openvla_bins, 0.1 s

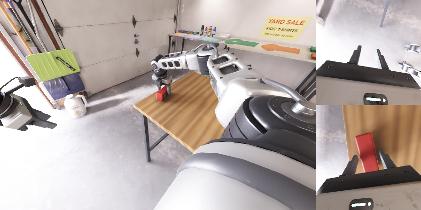R 41 -99 769, 17 56 81, 83 36 -42, 63. L -391 58 420, 9 42 90, 75 56 -34, 40. Base. Head -48 40. Camera 475, 0 -77 -64

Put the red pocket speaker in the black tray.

129 130 131 128 128 128 146 128 128 128 128 128 128 93 128 128 128 128 128
